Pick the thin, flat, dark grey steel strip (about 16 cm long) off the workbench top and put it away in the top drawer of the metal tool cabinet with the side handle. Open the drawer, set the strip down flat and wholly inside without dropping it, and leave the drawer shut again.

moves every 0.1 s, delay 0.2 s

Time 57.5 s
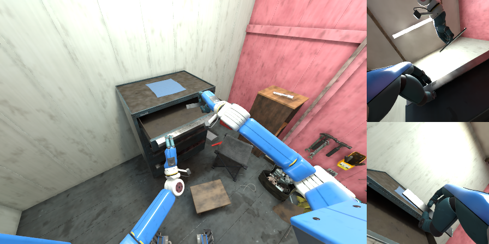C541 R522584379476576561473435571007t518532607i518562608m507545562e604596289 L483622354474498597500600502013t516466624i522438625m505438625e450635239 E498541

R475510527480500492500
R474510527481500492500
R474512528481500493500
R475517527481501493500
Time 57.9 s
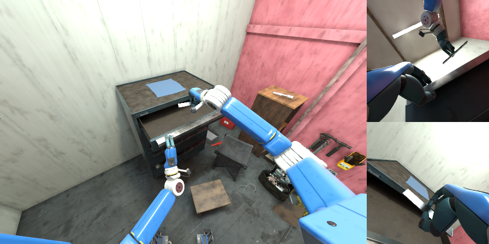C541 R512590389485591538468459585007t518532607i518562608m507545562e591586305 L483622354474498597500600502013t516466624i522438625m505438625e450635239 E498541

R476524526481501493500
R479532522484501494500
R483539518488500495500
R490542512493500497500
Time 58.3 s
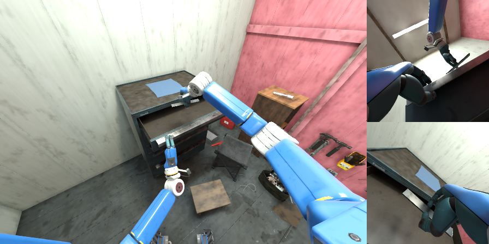C541 R502597399495599513465486593007t518532607i518562608m507545562e572576315 L483622354474498597500600502013t516466624i522438625m505438625e450635239 E498541

R496544506496500498500 Lt506474488i498520491
R500544502
R502543500
R502542499t499510494i501491496
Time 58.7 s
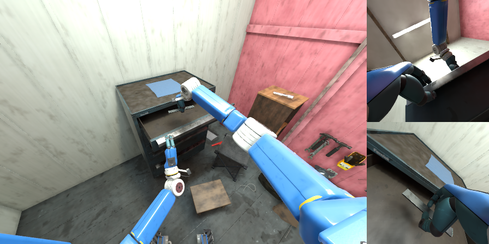C541 R497613404500600500465500594007t518532607i518562608m507545562e558575317 L483622354474498597500600502013t516466623i522438625m505438625e450635239 E498541

R501539499
R500533499
R501524499
R501516499
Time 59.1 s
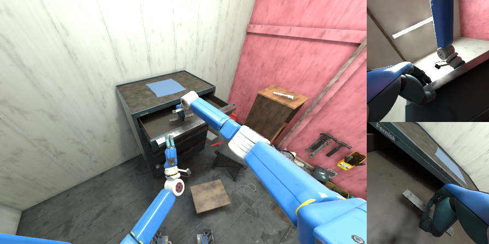C541 R497630404500600500465501594007t517532607i518562608m507545562e556582315 L483622354474498597499600502012t516466623i522439625m505438625e450635239 E498541

R501511499
R501507499
hold
hold
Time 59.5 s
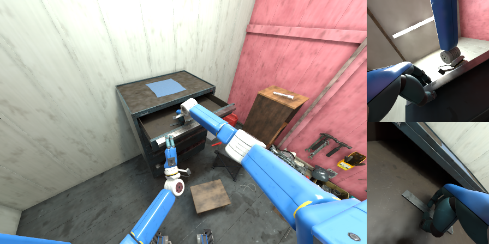C541 R497639404500600500465500594007t517532606i518563608m507545562e554585313 L483622354474498597499600502012t516466623i522439625m505438625e450635239 E498541

Rt501507497i502493497
R502499499t500502499i500497499
Rt500499500i500501500
R501498499t499496501i499503500
R501492499t499494502i499506500
R501482499t499491500i498511500m500499505e505492504
R501468499i499508499m500499506
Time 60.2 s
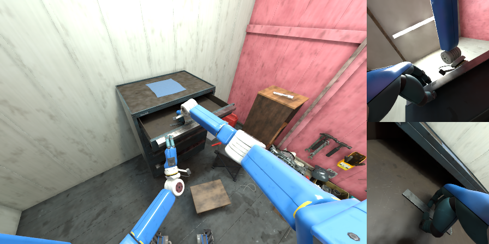C541 R497639404500600500465500594009t517531606i518563608m507545562e554585313 L483622354474498597499600502012t516466623i522439625m505438625e450635239 E498541

R502456499t501495499
R504447497m500500506
R509442494m500500506
R515444491i500499500m500499505
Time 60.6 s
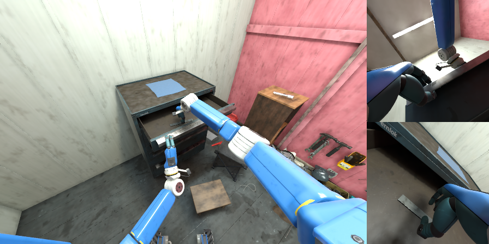C541 R497629404500600500465500594022t516522607i517573607m507544568e557581315 L483622354474498597499600502012t516466623i522439625m505438625e450635239 E498541

R520451488
R520462489
R515473491m500500501
R508486495
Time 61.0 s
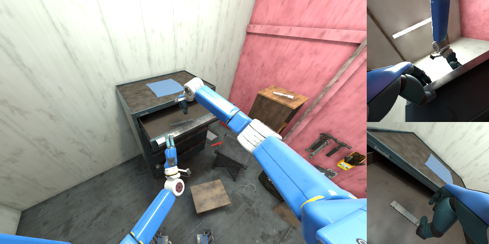C541 R502608402500600500465500594022t517521607i517573607m507543573e565575317 L483622354474498597499600502012t516466623i522439625m505438625e450635239 E498541

hold
hold
hold
hold
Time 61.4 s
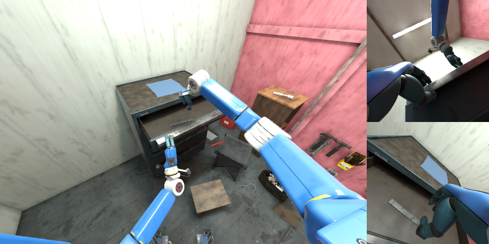C541 R506601399500600500465500594022t517521607i517572607m507543574e569574317 L483622354474498597499600502012t516466623i522439625m505438625e450635239 E498541

hold
R501499500
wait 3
R503498495503500501500t499495500i499506500 L497500506
R505497490506501502500e518508494 L491500515
R507496483510501504500e529515489 L483500528
R508497479513501505500 L476501538
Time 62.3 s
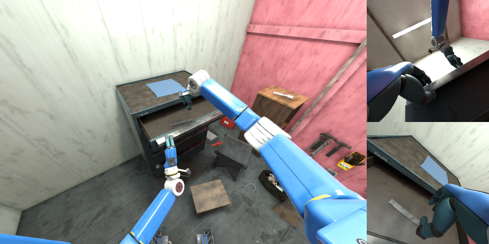C541 R506601399500600501465499594023t517520607i517573607m507543574e569574317 L483622354474498597499600502012t517466623i522439624m505438624e450635239 E498541

R508498475515500506500 L472501544
R509496473517500506500 L470501545
R509495470518500506500 L470501545
R509495469518501506500 L470501544
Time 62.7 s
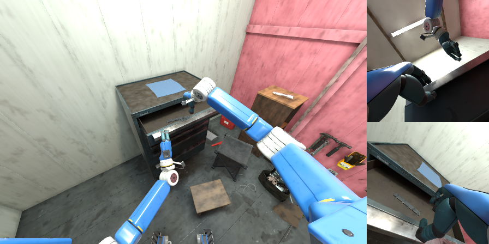C541 R508600393494598518467482593030t516516607i516578607m507543574e581581311 L474622366474497597499600503011t517466623i522440624m505439624e446633249 E498541

R509496470518501506500 L470501544
R509496471518501506500 L470501544
R509496471518501506500 L471500541
R508496471518501506500 L475500536
